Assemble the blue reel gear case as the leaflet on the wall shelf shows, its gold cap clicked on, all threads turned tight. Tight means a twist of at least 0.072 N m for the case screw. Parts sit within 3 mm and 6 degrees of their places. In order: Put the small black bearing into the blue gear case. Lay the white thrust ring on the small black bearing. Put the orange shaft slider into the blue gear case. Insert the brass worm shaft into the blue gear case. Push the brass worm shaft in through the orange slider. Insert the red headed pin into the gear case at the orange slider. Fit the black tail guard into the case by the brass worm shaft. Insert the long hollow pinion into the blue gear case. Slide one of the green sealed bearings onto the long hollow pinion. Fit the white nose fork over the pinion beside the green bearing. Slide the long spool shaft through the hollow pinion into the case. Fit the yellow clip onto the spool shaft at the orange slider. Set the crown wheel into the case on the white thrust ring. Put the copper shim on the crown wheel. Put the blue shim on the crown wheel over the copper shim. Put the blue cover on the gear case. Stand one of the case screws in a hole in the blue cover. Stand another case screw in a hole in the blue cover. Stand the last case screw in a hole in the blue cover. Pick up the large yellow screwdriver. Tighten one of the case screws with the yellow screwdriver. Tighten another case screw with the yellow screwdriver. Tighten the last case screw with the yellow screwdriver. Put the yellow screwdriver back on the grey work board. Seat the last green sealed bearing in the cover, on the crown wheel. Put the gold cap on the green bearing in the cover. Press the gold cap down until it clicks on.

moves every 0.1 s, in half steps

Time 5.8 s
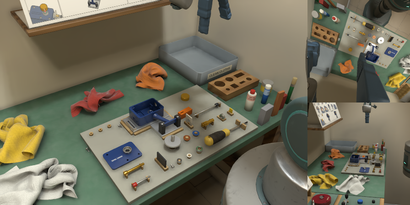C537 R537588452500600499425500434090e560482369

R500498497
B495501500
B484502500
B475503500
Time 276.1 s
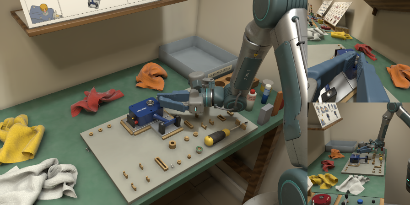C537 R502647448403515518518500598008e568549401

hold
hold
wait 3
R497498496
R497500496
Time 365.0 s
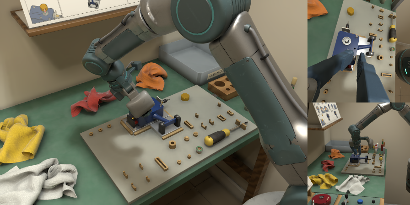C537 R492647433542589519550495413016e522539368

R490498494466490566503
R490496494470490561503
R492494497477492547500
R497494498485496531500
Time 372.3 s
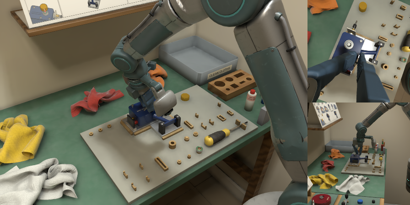C537 R497650437524593527565505424008e532531365

R510486513560480446500
R509486514558480445500
R506484514558480445500
R507486513557480447500
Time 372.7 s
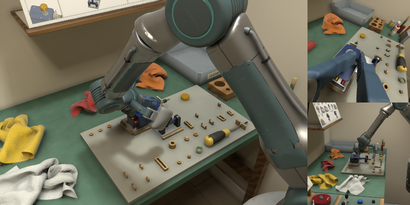C537 R498647440548560565578506437008e517539362

R505486509553480452500
R504490505542486463500
R501494502526492475500
R503496501514496488500
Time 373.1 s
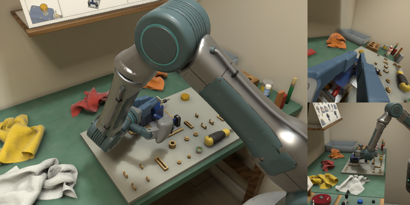C537 R499645442551520584586501448008e506551364

hold
R504498500
hold
hold
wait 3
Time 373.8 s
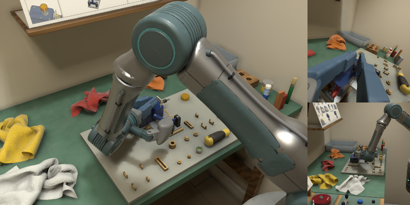C537 R499645442550515585586500449008e505552364

R505498501
hold
hold
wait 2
R502500499
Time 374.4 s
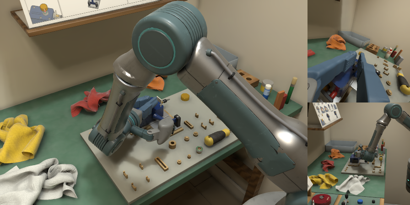C537 R499645443550515585586500449008e505552364

R503504501
R503506501
R503504501
hold
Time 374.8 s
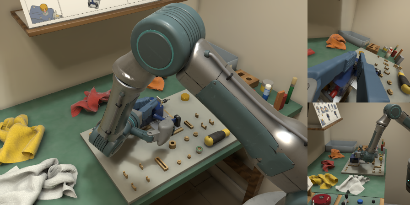C537 R499647443550515585586500449008e505553365

R502498499
R502498499
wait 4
R502500499
hold
R502500499
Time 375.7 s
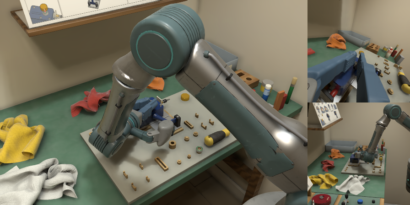C537 R499647443550515585586500449008e505553365

hold
R503500501
R503500501
R502502499
hold
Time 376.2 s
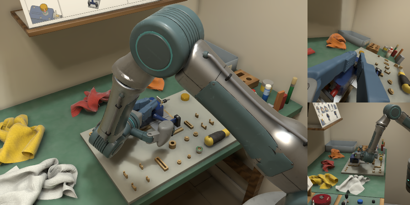C537 R499648443550515585586500449008e504554365

R502500499
R503500501
R503502501
hold
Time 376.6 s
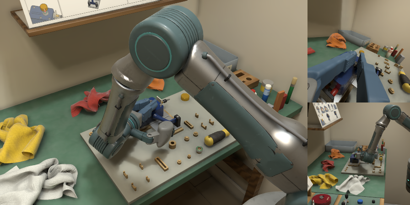C537 R499648443550515585586500449008e504554365

R502500499
R503500498
R503502498
R503498501
